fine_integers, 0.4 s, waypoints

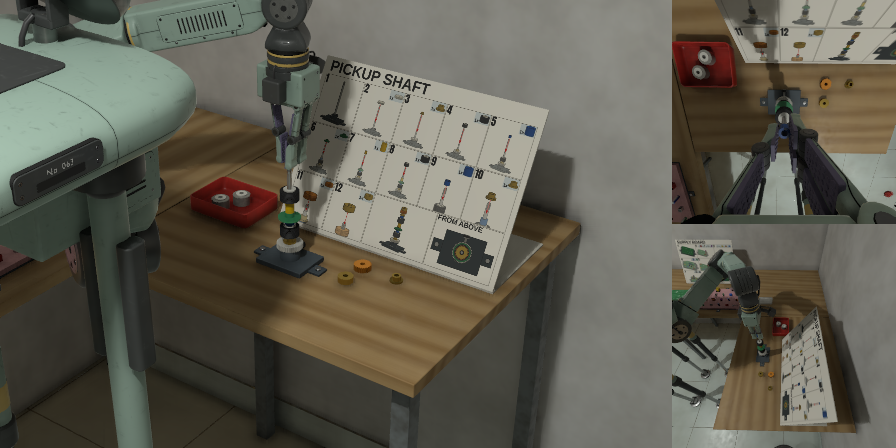R 601 -19 199, 0 0 -100, 1 -100 0, 12. Base. Camera -683 -969 953, 73 49 -48, 56 -83 1
60078,-1921,19943,31395,156,-8,1228,0,0,0

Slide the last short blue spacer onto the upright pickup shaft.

60078,-1921,19343,31393,159,-13,14,1,-1,0
